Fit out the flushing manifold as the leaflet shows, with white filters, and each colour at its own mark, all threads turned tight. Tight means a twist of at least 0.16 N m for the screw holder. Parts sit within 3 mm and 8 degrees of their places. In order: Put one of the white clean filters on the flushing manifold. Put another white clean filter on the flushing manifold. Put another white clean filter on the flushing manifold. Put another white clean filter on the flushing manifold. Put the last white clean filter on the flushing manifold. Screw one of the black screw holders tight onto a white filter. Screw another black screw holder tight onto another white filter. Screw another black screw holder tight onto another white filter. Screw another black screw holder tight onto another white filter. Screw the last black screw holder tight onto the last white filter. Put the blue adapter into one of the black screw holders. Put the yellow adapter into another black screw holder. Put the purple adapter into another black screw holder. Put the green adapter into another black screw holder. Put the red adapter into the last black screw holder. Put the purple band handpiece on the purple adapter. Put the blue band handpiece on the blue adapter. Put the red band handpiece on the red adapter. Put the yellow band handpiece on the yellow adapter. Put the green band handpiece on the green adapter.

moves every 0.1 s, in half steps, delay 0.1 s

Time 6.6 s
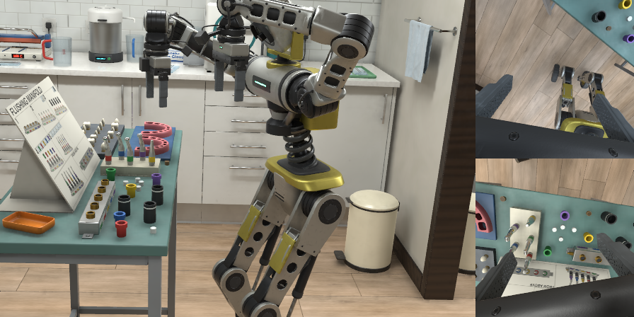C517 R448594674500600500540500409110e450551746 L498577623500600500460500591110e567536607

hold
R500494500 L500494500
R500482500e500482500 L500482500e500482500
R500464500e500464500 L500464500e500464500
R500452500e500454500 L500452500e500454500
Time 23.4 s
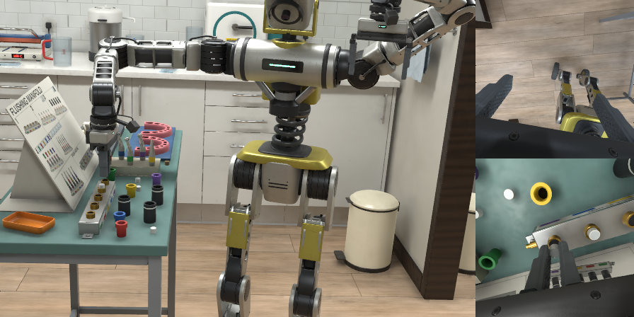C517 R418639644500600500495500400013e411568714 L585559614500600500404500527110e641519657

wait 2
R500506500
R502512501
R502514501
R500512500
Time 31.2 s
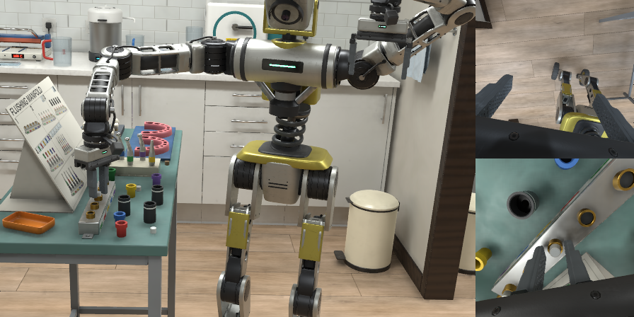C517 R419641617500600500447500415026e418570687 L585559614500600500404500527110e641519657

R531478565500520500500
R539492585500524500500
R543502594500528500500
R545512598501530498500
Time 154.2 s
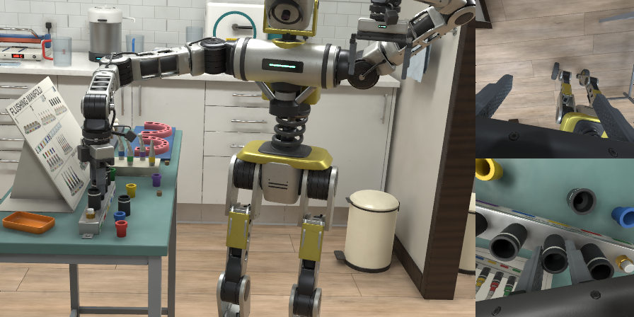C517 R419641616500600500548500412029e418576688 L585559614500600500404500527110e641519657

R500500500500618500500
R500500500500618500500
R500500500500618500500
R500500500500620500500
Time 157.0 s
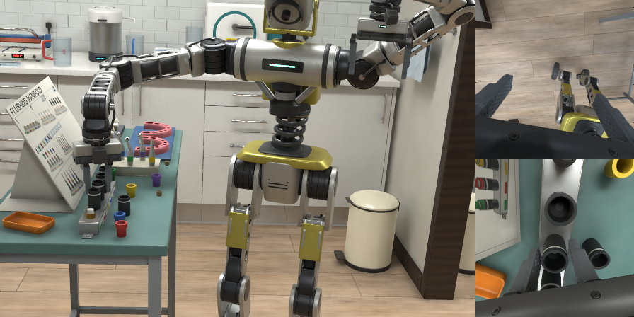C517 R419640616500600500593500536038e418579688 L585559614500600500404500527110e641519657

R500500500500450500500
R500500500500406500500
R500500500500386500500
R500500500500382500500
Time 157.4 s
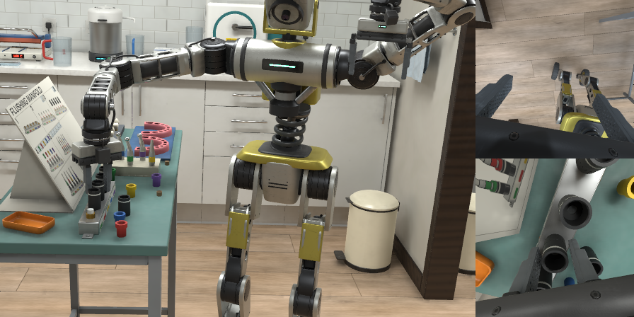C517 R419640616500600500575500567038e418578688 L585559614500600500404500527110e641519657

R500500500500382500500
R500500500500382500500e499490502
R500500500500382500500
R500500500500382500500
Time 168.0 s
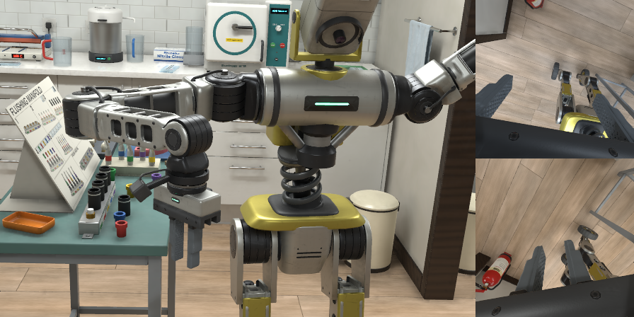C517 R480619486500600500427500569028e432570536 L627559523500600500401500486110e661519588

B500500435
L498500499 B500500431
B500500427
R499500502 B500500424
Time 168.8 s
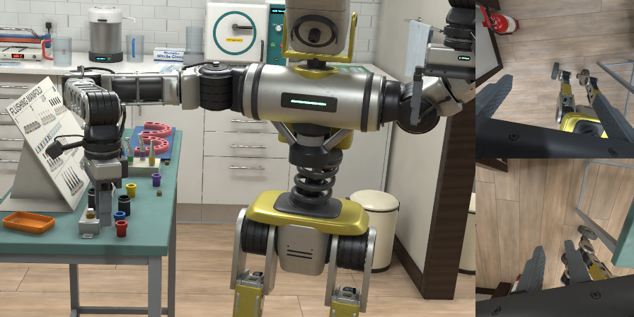C517 R439619526500600500464500593028e417570590 L587559496500600500404500530110e646518541

B500500415
B500500415
B500500416
B500500417
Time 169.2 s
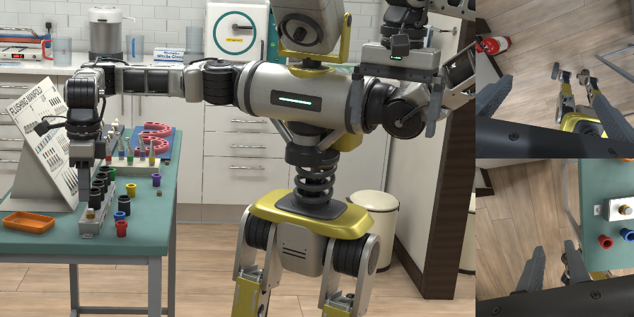C517 R424619556500600500489500599028e419570624 L560559489500600500415500553110e628518517

B500500419
B500500421
B500500423
B500500425
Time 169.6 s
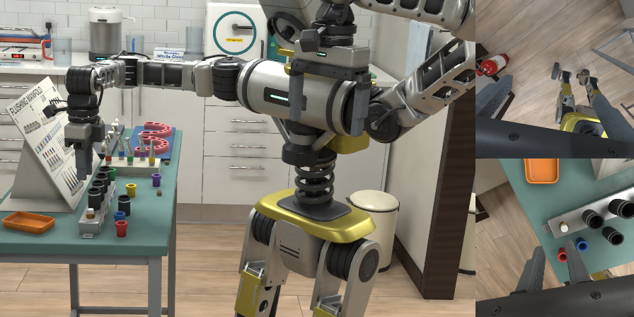C517 R418619588500600500514500599028e430570655 L533559490500600500431500572110e606518500

B500500429
B500500433
B500500437
B500500442
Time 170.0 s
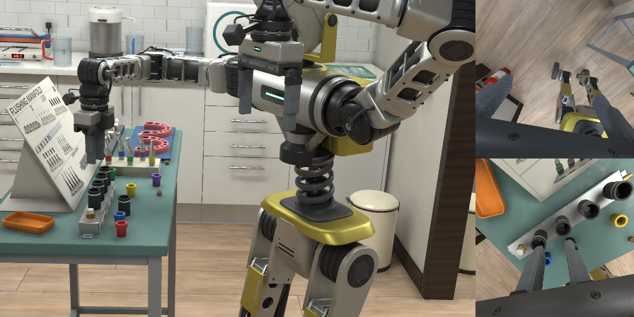C517 R419619615500600500534500594028e445570679 L511559495500600500448500585110e584518489

B500500447
B500500452
R500500497 L501500498 B500500458
B500500464
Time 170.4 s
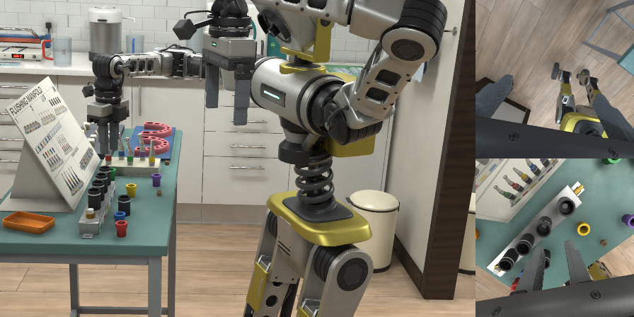C517 R423619635500600500549500587028e460570695 L495559502500600500462500592110e566518485

B500500470
B500500476
B500500483
R498500499 L501500498 B500500489
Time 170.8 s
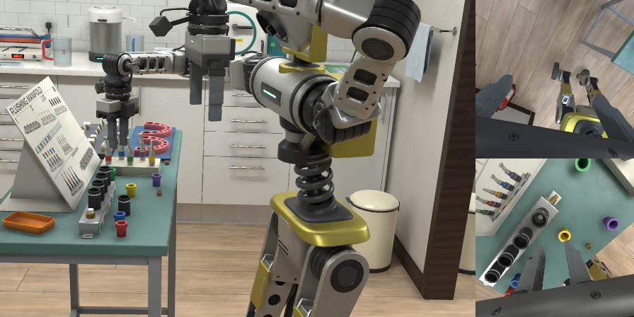C517 R427619645500600500556500583028e470570702 L488559507500600500470500595110e555519484

hold
hold
R501500498
hold
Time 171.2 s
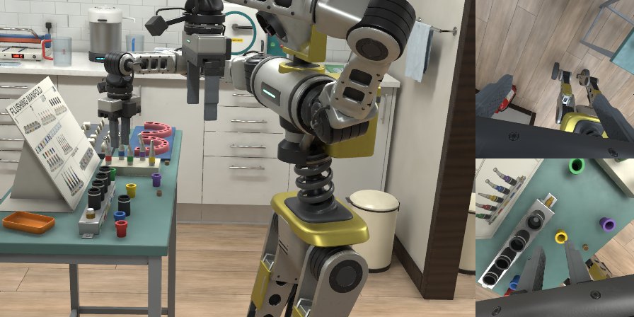C517 R427619647500600500557500582028e472570704 L487559507500600500471500596110e553519483

hold
hold
R501492496500488500500
R502484489500470500514
R506488478500446500500
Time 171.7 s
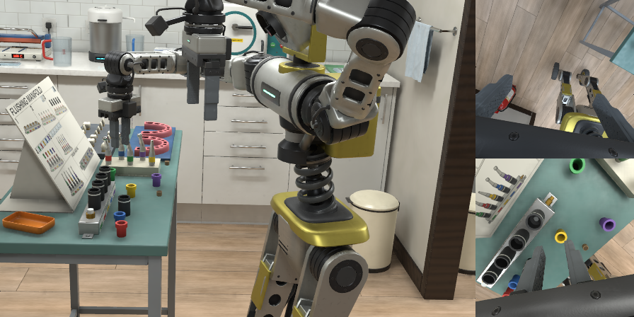C517 R428618646500600500554500584028e471570704 L487559507500600500471500596110e553519483

R509500468500426500500
R509508465500414500500
R508512464500410500500
R509516463500410500500
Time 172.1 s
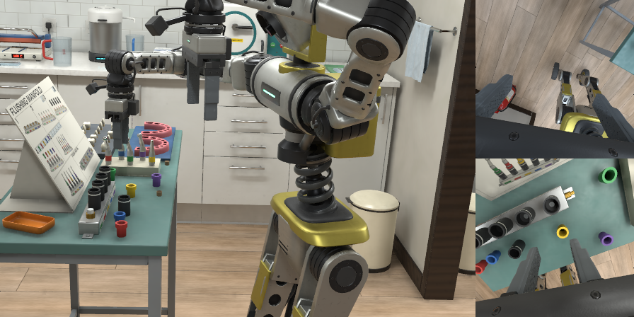C517 R429617640500600500506500600042e468571701 L487559507500600500471500596110e553519483

R509518463500410500500
R509518463500408500500e480500477
R509518463500408500500
R510520464500410500500
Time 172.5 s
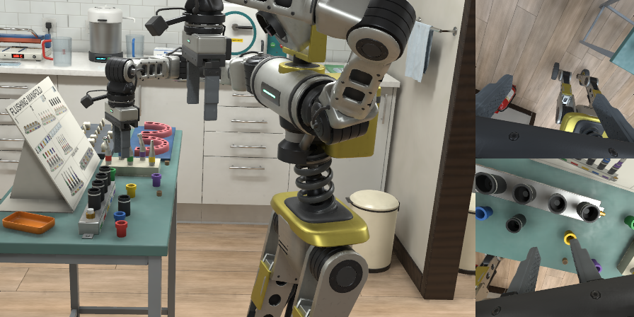C517 R431621632500600500441500581042e464572696 L487559507500600500471500596110e553519483

R510522464500410500500
R509524465500410500500
R508524464498410499500
R509526463498410499500
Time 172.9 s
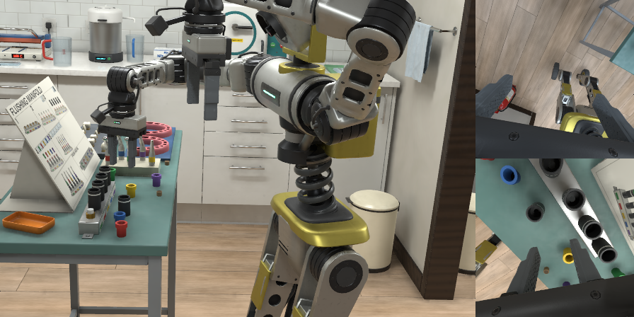C517 R433626624500600500403500525042e460574691 L487559507500600500471500596110e553519483

R510528464500410500500
R509532465500412500500
R506534468500422500500
R506534478500448500500
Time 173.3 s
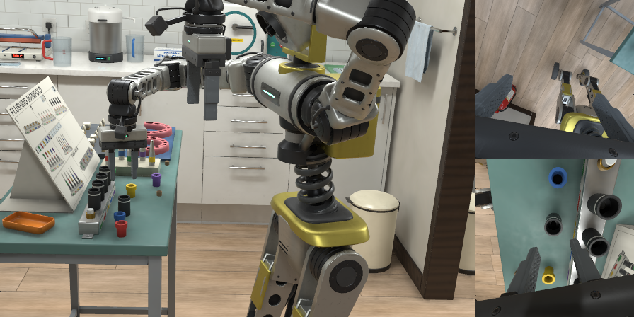C517 R435632616500600500409500459042e456577685 L487559507500600500471500596110e553519483

R504532490499474502500e498508493
R500520497499490502500
R500506500
hold
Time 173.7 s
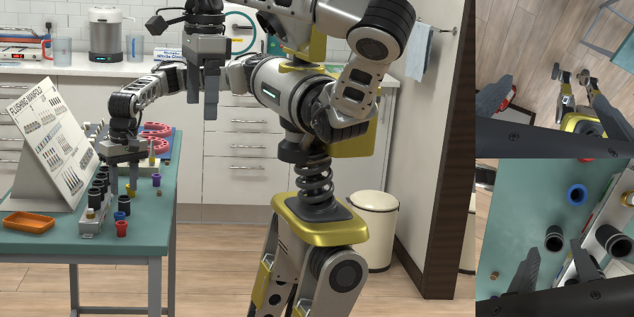C517 R435638613500600500422500437042e455579683 L487559507500600500471500596110e553519483

hold
R500518500
R502538501
R502544501
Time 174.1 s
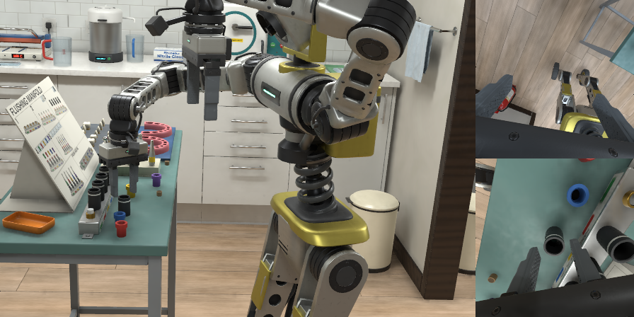C517 R436641613500600500422500437042e455580682 L487559507500600500471500596110e553519483

R500538500
R500528500
R500518500
R500510500
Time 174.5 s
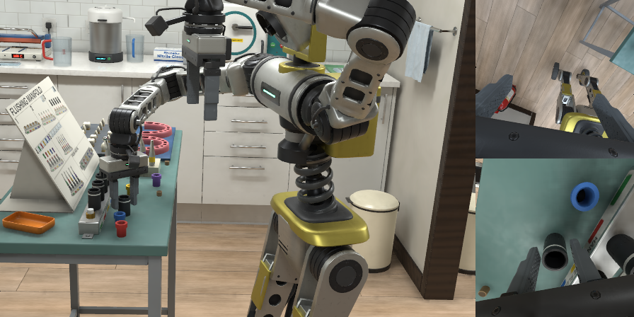C517 R436648613500600500422500437042e456583682 L487559507500600500471500596110e553519483

hold
hold
R500500500500500500460
R500500500500500500460
R500500500500500500470
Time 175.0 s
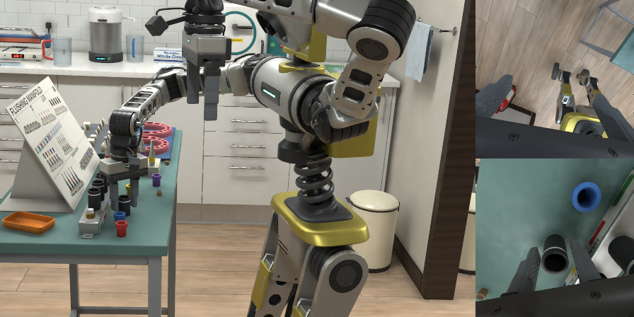C517 R436649613500600500422500437030e456584682 L487559507500600500471500596110e553519483

hold
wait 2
R498472499500498500500
R497442495500490500500
R490422484500464500500
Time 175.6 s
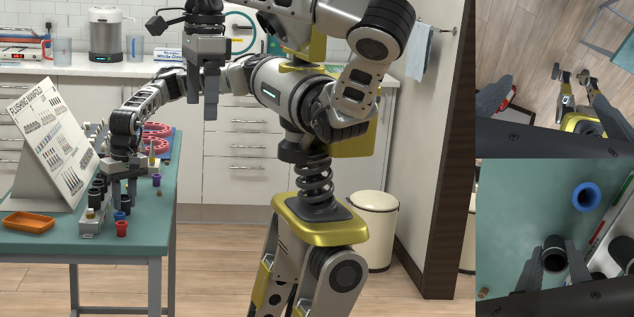C517 R435647613500600500423500437029e456583682 L486559507500600500471500596110e553519483

R481416470501436498500
R475430459501416498500
R474452453500404500500
R473470452500400500500
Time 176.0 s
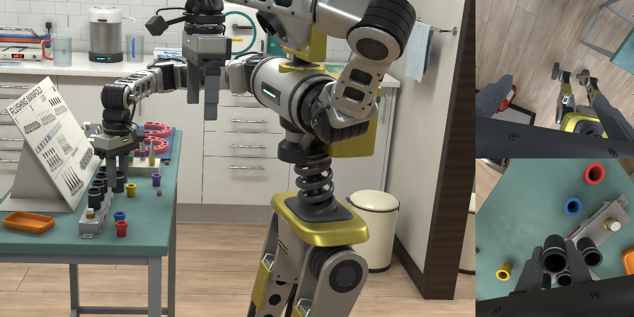C517 R432631608500600500456500410029e452576677 L487559507500600500471500596110e553519483

R472482454500400500500
R472492454500400500500e484486449
R472502454499400502500
R472514454499402502500
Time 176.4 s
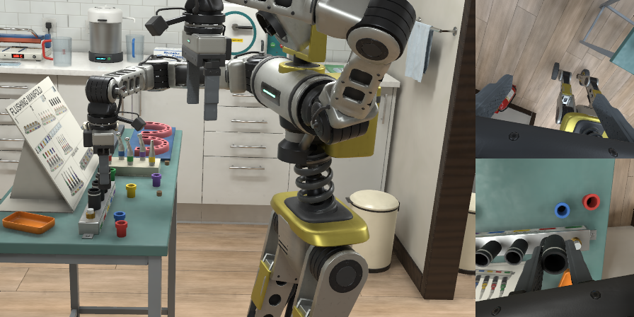C517 R426626597501600501529500404029e448573666 L487559507500600500471500596110e553519483

R475526459500408500500
R484536473500438500500
R492538488499470502500
R498524496499488502500
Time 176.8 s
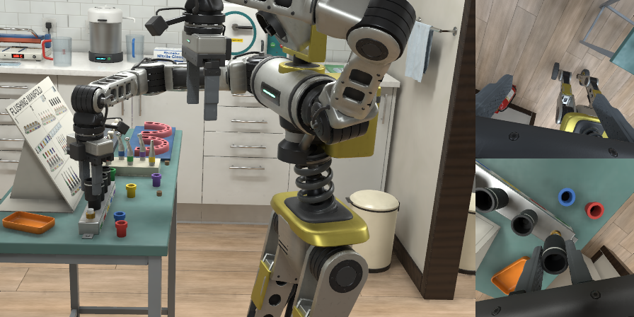C517 R420631589501600500580500440029e446574656 L486559507500600500471500596110e553519483

R498508499
hold
hold
R500506500
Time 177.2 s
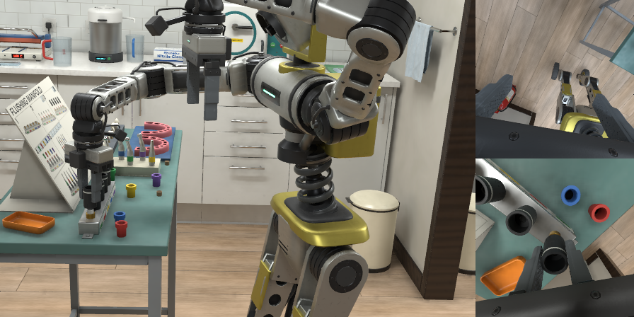C517 R420634588500600500583500444029e446576656 L487559507500600500471500596110e553519483

R500512500
R500516500
R500514500
hold
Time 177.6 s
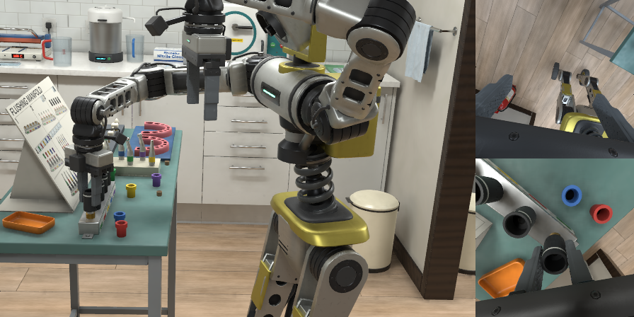C517 R420637588500600500583500444029e446577656 L487559507500600500471500596110e553519483

R502504501
hold
R500500500
hold
R500500500
R500504500
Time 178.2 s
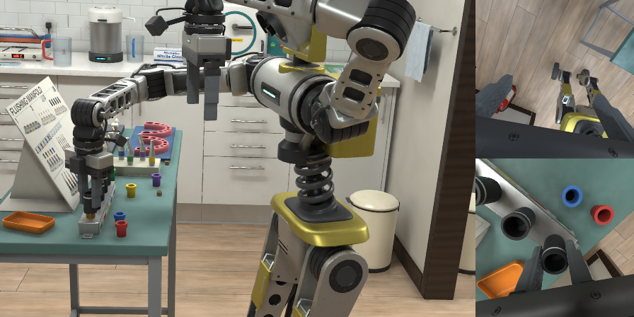C517 R420638588500600500583500444029e446577656 L487559507500600500471500596110e553519483

R500508500
R500510500
R500510500
R500510500
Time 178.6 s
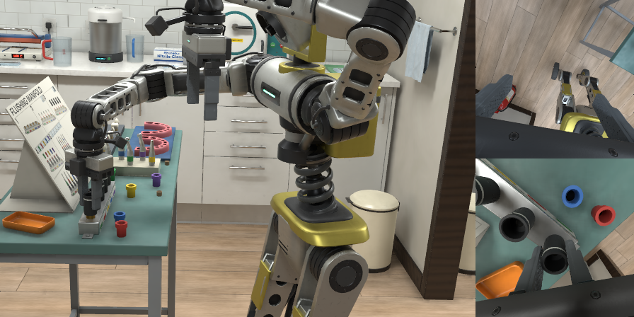C517 R420639589500600500583500444029e446578656 L487559507500600500471500596110e553519483

hold
R500504500
hold
hold
R500504500500550500500
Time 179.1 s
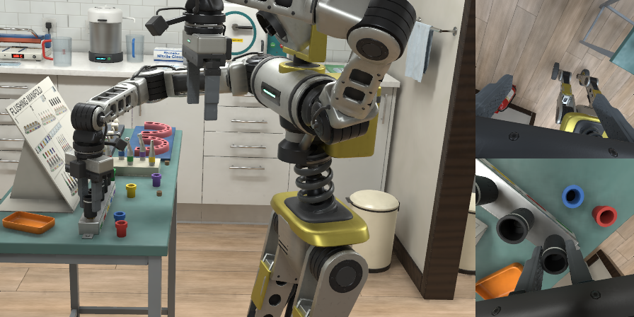C517 R420640588500600500583500444029e446579655 L487559507500600500471500596110e553519483

R500504500500598500500
R500504500500616500500
R500504500500618500500
R500504500500618500500
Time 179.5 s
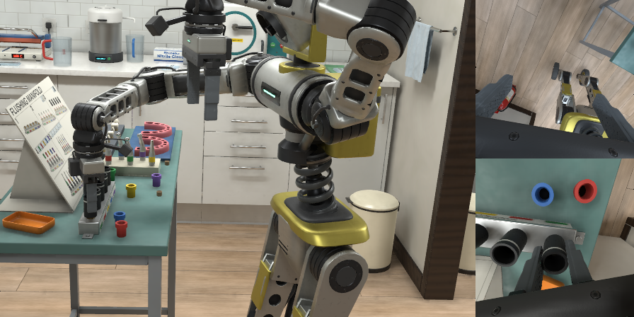C517 R420640588500600500529500404029e447580655 L487559507500600500471500596110e553519483

R500502500500618500500
R500502500500618500500
R500502500500618500500
R500502500500618500500
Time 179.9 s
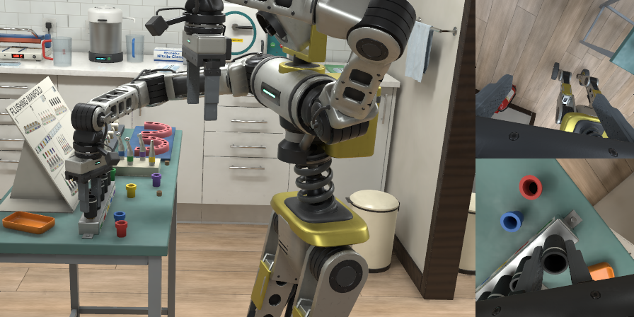C517 R420640588500600500445500417029e447581655 L487559507500600500471500596110e553519483

R500502500500618500500
R500502500500616500500
R500502500500616500500
R500502500500616500500
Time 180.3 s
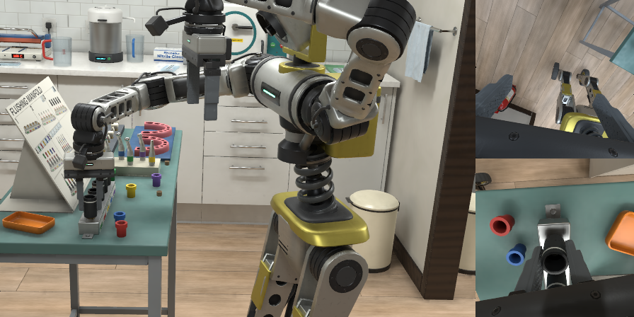C517 R420640588500600500401500489029e447583655 L487559507500600500471500596110e553519483

R500502500500618500500
R500502500500618500500
R500502500500616500500
R500502500500616500500
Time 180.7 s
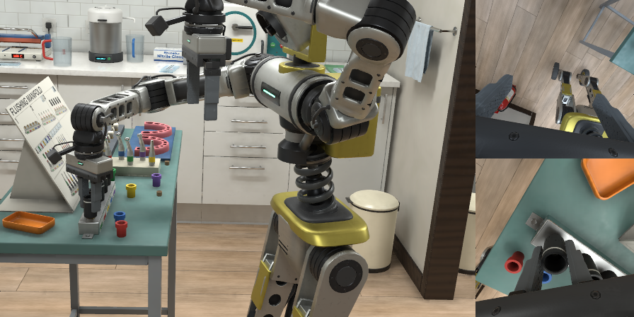C517 R420640588500600500428500570029e448585655 L487559507500600500471500596110e553519483

R500502500500618500500
R500502500500618500500
R500502500500616500500
R500502500500616500500
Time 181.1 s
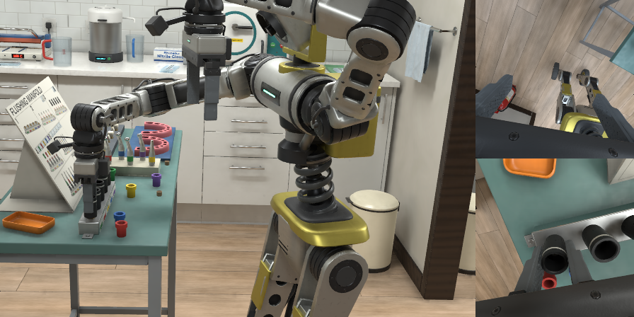C517 R420640588500600500508500600029e448588654 L487559507500600500471500596110e553519483

R500502500500618500500
R500502500500618500500
R500502500500616500500
R500500500500616500500
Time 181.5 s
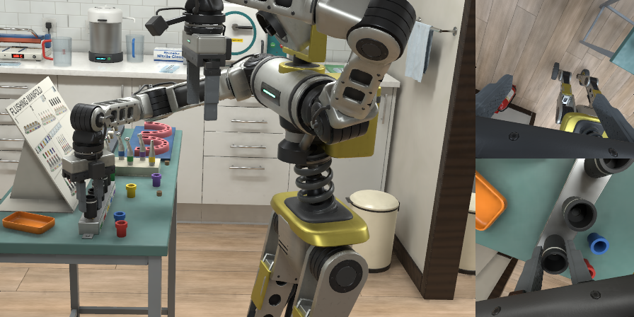C517 R420640588500600500582500558029e449591654 L487559507500600500471500596110e553519483

R500500500500608500500
R500500500500568500500
R500500500500524500500
hold
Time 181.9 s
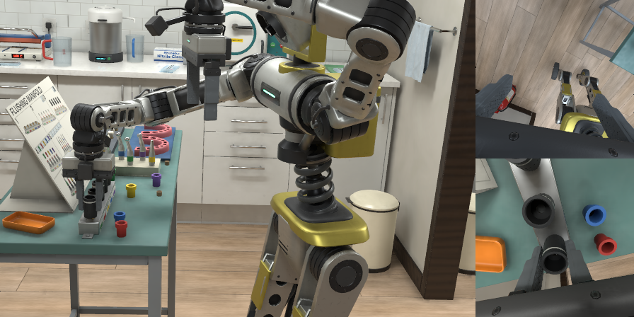C517 R420640588500600500600500499029e450594653 L487559507500600500471500596110e553519483

hold
R500500500500500500510
R500500500500500500509
hold
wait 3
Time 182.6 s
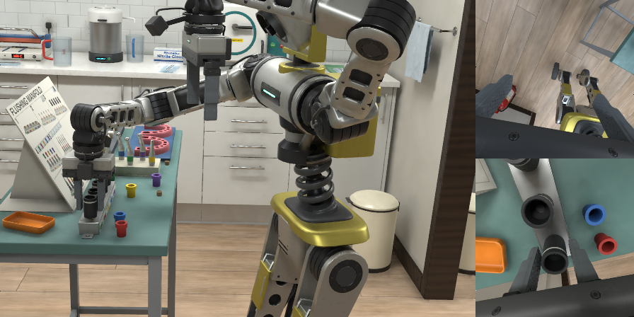C517 R420640588500600500600500499038e450594653 L487559507500600500471500596110e553519483

R500500500500474500500
R500500500500428500500
R500500500500394500500
R500500500500384500500
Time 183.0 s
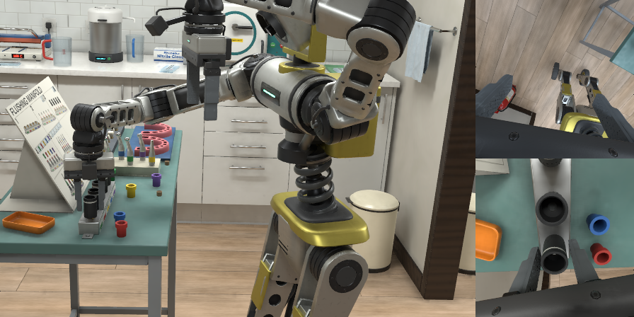C517 R420640588500600500594500533038e450593654 L487559507500600500471500596110e553519483

R500500500500382500500
R498500499499382502500
R500500500500382500500
R500500500500384500500
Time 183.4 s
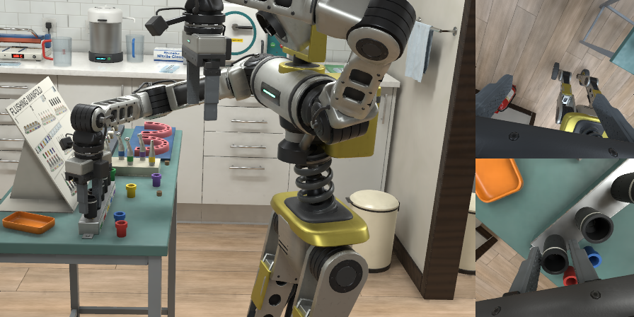C517 R420641588500600500534500594038e449590654 L487559507500600500471500596110e553519483

R500500500500384500500
R500500500500382500500
R500500500500382500500
R500500500500382500500
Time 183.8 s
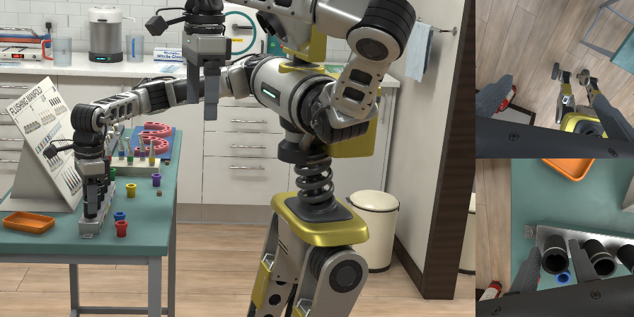C517 R420640588500600500449500586038e448587655 L487559507500600500471500596110e553519483

R499500502500382500500
R500500500500382500500
R500500500498384499500
R500500500500384500500
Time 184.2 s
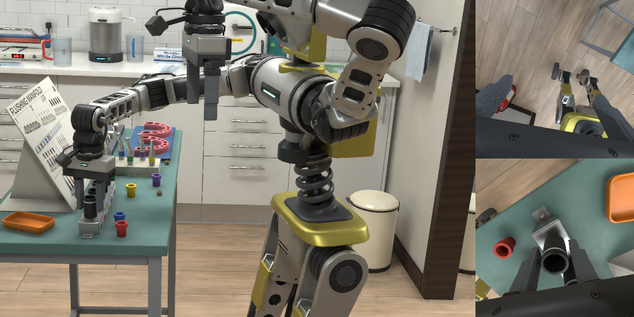C517 R420641588500600500401500515038e447584655 L487559507500600500471500596110e553519483

R500500500500382500500
R501500498500382500500
R500500500500382500500
R500500500500382500500
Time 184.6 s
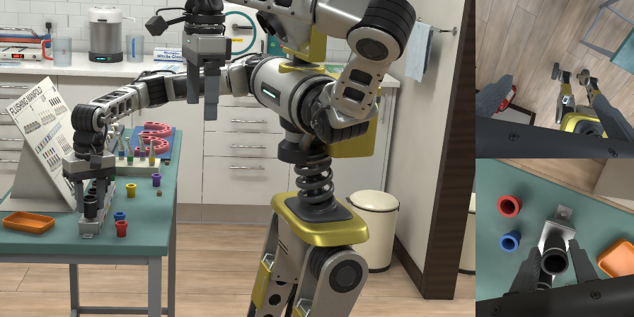C517 R420641588500600500426500433038e447582655 L487559507500600500471500596110e553519483

R500500500500382500500
R500500500500382500500
R500500500500410500462
R500500500500456500500
